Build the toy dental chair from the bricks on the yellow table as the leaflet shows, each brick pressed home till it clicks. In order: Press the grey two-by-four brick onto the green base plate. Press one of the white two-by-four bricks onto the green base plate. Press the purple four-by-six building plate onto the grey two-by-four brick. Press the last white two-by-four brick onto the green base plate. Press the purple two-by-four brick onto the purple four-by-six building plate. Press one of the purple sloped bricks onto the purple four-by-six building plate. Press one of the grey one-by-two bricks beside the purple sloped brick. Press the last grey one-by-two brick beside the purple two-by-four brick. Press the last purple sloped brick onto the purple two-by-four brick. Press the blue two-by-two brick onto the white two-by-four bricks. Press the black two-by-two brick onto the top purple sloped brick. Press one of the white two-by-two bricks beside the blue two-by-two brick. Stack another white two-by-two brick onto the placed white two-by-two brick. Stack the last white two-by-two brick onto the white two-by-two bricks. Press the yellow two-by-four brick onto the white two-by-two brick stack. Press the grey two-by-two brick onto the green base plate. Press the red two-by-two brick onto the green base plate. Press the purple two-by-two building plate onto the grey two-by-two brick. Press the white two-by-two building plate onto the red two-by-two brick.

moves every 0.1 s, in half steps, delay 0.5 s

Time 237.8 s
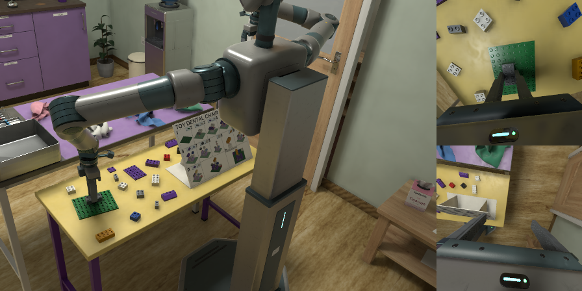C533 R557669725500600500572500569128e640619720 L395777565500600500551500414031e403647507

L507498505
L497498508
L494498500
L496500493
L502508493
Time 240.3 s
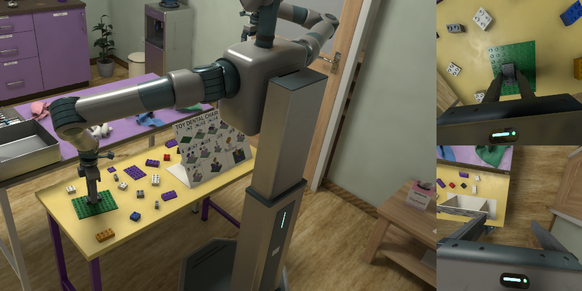C533 R557669725500600500572500569128e640619720 L395778565500600500551500414040e404648508

L512444508500502500500
L533444522500506500540
L560456540500512500540
L586472560500518500523
L605486573500522500500
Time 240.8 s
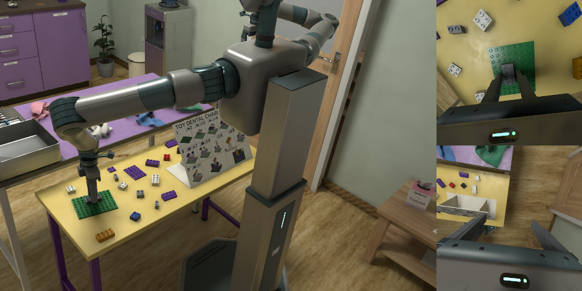C533 R557669724500600500572500569128e640619720 L395777565500600500551500414041e404648507

L614496580500524500500
L618500582500524500500e480532595
L618502582500526500500e481532605
L618502582499526499500
L618504582500526497500
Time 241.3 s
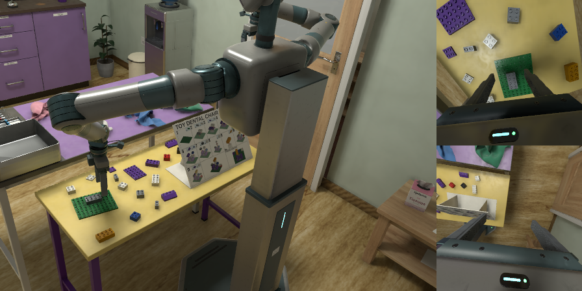C533 R557669724500600500572500569128e640619720 L406767572500600500544500410084e403644506

L617506583501524499500
L613514579501524499500
L608524573500522500500
L588526561500518500500
L565522544500512500500e517536579
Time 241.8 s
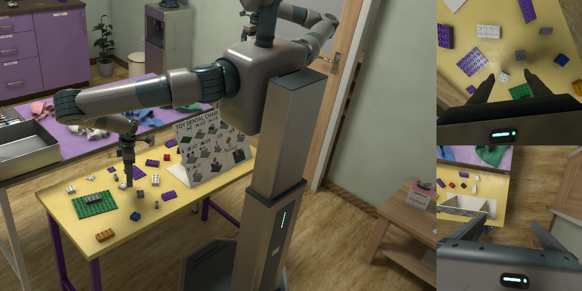C533 R557670725500600500572500569128e640619720 L430768590500600500527500404084e400650525

L540514526501508499500e511520549
hold
hold
L501500499
hold
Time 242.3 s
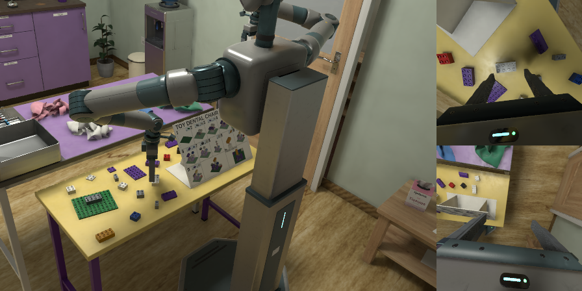C533 R557670725500600500572500569128e640619720 L452772605500600499512500401084e401662550

hold
hold
hold
L499500496
hold
hold
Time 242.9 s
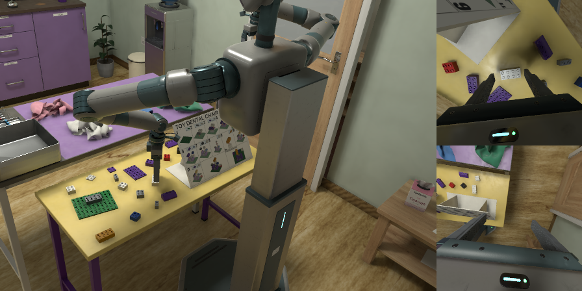C533 R557670725500600500572500569128e640619720 L456773608500600500509500400084e403664556

hold
L493512493
L488524489500498500500
L488532489
L493528493
L499518496
hold
L501502499501500501500
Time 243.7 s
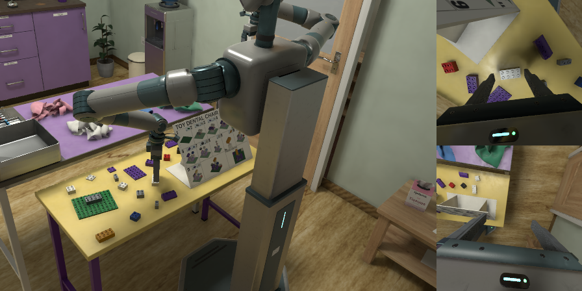C533 R557670725500600500572500569128e640619720 L455774607500600500509500400084e403664555

hold
hold
hold
L500498497500500500460
L500498497500500500460
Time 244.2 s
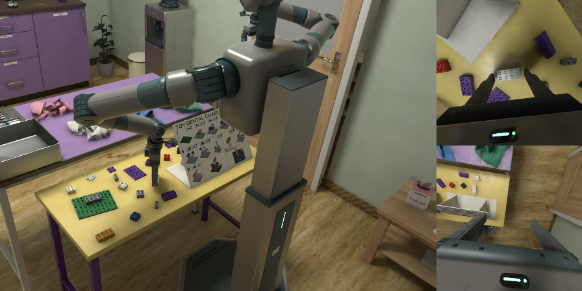C533 R557670725500600500572500569128e640619720 L454779606501600500510500401084e404667554

L500498497500500500460
L500500497500500500490
L499492499500498500490
L497482497500498500490
L491466490500488500500
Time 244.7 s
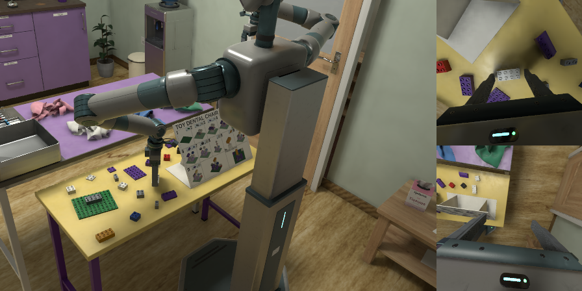C533 R557670725500600500572500569128e640619720 L454779606500600500510500401082e404667554

L479454473500474500500
L460446452500454500500
L443444433500434500500
L430452418500420500500e491456372
L423468410500410500500e499460367
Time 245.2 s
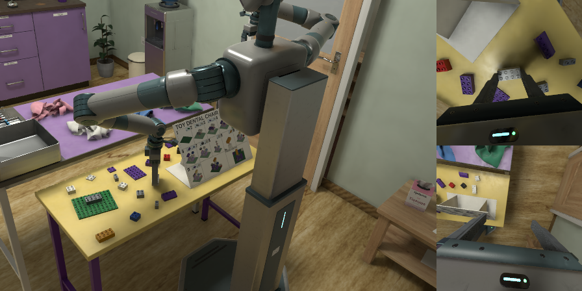C533 R557670725500600500572500569128e640619720 L454777606500600500511500401063e403667554

L419482406500406500500e509464369
L418492404500404500500
L416494406500404500500
L416494406500404500500
L416494406500404500500
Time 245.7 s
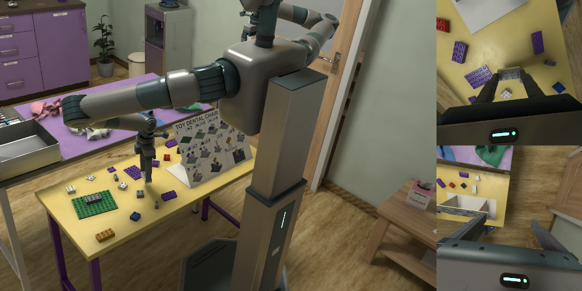C533 R557670725500600500572500569128e640619720 L443767595500600500550500414063e401660536

L418496404499404501500
L420506407499406501500
L423522410499410501500
L430538421501420501500
L439546431501430501500e513496475
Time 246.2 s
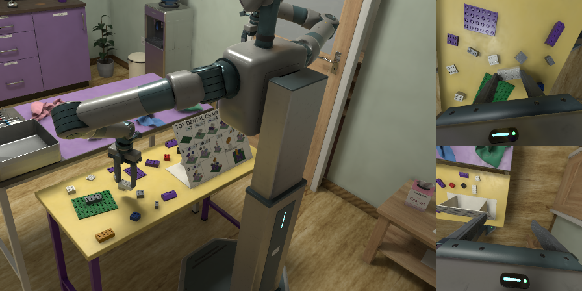C533 R557670724500600500572500569128e640619720 L425765575500600500594500467063e404652509

L454542448501446501500e506500489
L468532461499462501500
L482520476499478501500
hold
hold
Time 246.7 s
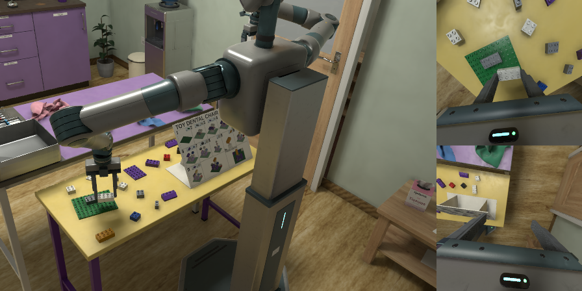C533 R557670724500600500572500569128e640619720 L409769557500600500595500532063e410647492

hold
hold
hold
hold
hold
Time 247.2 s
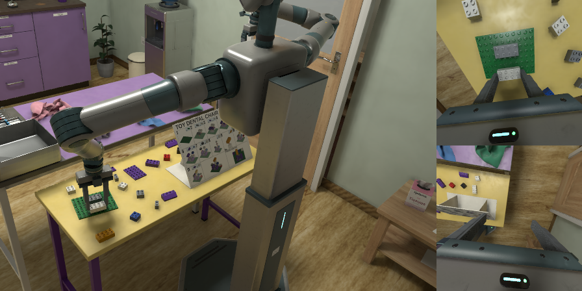C533 R557670724500600500572500569128e640619720 L403775551500600500585500552063e411648491

L503498500
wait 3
L503510500
L503518500501502499500
L503512497
L502498496
L503498497
L504500499
L504500504
L501498507
